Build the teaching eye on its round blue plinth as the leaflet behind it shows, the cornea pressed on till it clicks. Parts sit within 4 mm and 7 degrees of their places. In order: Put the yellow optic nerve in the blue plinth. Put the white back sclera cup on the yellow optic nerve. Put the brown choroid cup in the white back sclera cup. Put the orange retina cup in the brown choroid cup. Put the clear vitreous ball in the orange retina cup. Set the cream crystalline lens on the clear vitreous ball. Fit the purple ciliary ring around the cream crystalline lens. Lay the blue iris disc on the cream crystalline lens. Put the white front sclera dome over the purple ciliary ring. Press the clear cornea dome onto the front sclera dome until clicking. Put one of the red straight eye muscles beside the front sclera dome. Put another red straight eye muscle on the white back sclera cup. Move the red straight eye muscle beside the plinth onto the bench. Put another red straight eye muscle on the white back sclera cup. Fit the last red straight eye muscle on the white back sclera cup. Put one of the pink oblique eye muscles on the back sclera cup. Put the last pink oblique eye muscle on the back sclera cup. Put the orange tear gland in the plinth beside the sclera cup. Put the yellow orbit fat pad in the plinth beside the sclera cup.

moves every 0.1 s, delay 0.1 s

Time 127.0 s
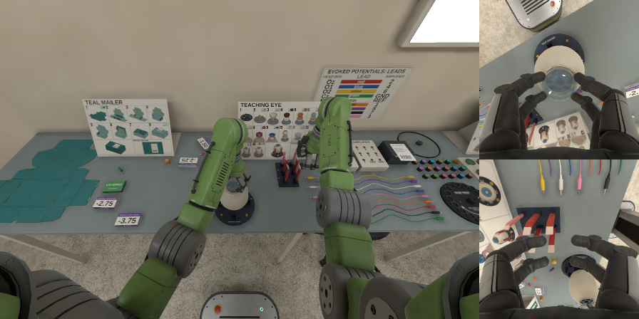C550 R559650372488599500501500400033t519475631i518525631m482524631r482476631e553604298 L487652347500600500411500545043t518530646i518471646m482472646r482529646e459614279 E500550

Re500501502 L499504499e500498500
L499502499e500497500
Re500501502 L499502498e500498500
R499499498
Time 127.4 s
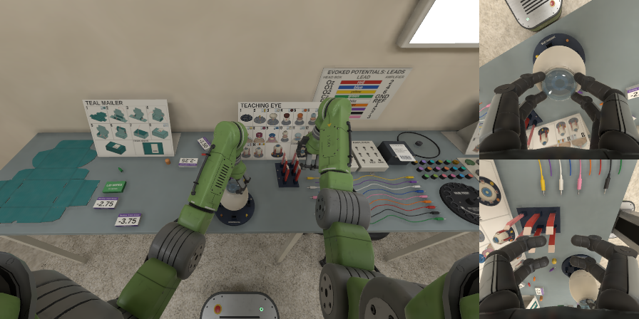C550 R559651372488599500501500400033t519475631i518525631m482524631r482476631e553606298 L487654347500600500411500545043t518530646i518471646m482472646r482529646e459614279 E500550

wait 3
Lt500496499i500506499m500506499r500494499
Lt500501500i500501500m500501500r500499500
Li500499500m500499500r500501500
Lt500502500i500498500m500498500r500502500
Lt500502500i500498500m500498500r500502500
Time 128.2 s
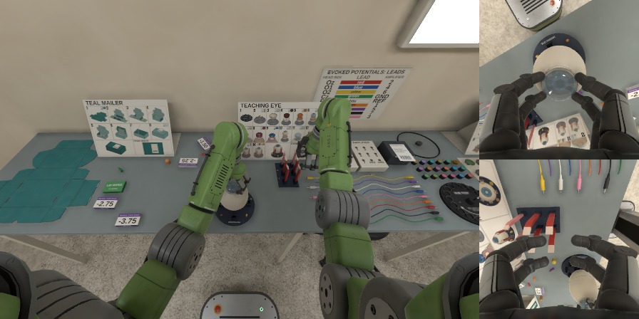C550 R559651372488599500501500400033t519475631i518525631m482524631r482476631e553606298 L487654347500600500411500545046t518532647i518470646m482471646r482530646e459614279 E500550

Lt500503500i500497500m500497500r500503500
Li500497500m500497500r500504500
Lr500503500
Lm500497500
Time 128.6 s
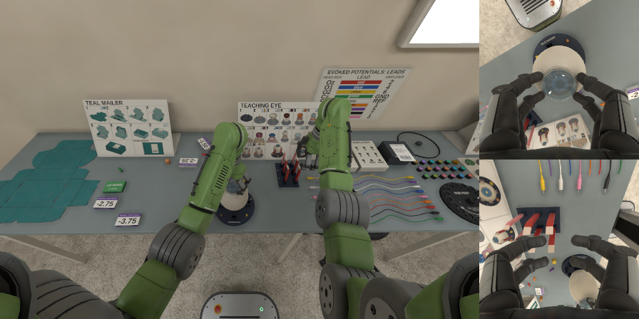C550 R559651372488599500501500400033t519475631i518525631m482524631r482476631e553606298 L487654347500600500411500545052t518535647i518466646m482467646r482534646e459614278 E500550

Li500499500
hold
Lr500501500
Li500499500r500501500
Lr500501501
hold
L499497499
L499492499
L499490499t500495500i500505500m500505500r500494500
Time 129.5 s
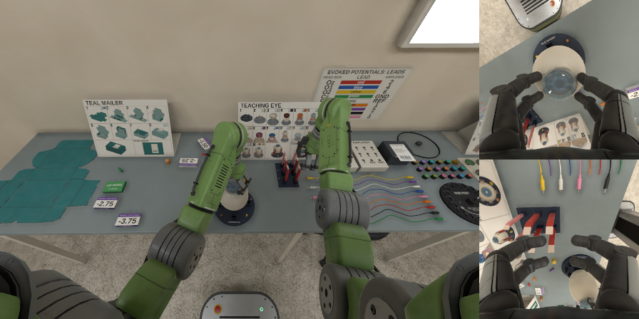C550 R559651372488599500501500400033t519475631i518525631m482524631r482476631e553606298 L487653347500600500411500545053t518535647i518465646m482466646r482535647e459614278 E500550

L499492499t500489500i500511501m500511501r500489500
L499494499t500488500i500512501m500511501r500488500
L499496499t500497500i500504500m500504500r500495499
Lt500488497i500517495m500517495r500482495
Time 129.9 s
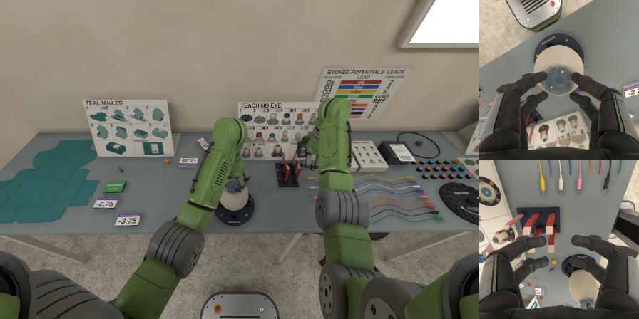C550 R559651372488599500501500400033t519475631i518525631m482524631r482476631e553606298 L487650347500600500411500545032t518524647i518475647m482475647r482524647e459612279 E500550

Lt500498499i500504499m500504499r500497499
L499501498t500489497i500515496m500515496r500486496
L499502498t500503501i500495502m500495502r500506502
L499504499i500494502m500495502
